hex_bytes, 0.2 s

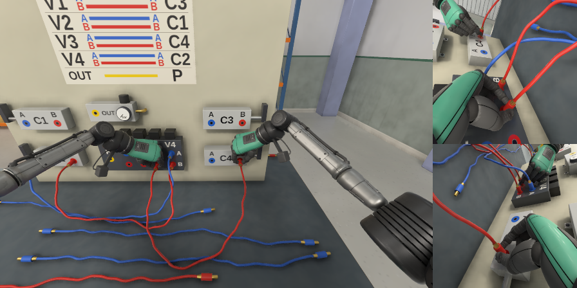R 88 362 559, -1 89 45, -100 -1 -1, 0, tips 16 36 124, 16 59 125, 7 45 62, -11 44 55, -23 42 51. L -220 379 554, -2 85 53, -100 1 -5, 1, tips 15 -36 124, 16 -59 125, 7 -45 62, -11 -43 55, -23 -42 51. Base. Head 0 22. Camera 501, 0 46 89, 100 0 0

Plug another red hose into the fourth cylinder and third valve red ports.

800800800800800800FFF800800800800800800800800800800800800800800800800800800800800800FFF80E7B17BF8168457BE800800800800800800800800800800800800800800
